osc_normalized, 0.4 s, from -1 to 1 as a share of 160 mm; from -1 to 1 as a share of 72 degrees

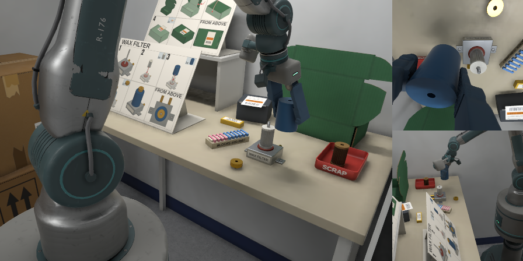R 534 -149 161, 31 -12 -94, 33 94 -1, 62. Camera -201 -416 432, 74 54 -41, 60 -80 3

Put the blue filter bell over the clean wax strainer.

[0.205, 0.347, -0.011, -0.002, -0.001, 0.092, -0.21]
